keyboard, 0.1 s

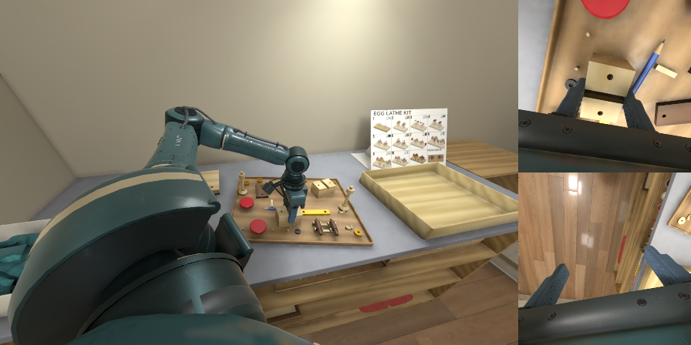R 430 160 75, 0 100 0, -54 0 84, 110. L 102 448 411, -1 100 0, -15 0 99, 52. Base. Head 57 34. Camera 494, 0 57 83, 100 0 0

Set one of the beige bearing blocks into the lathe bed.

L> r2 x10
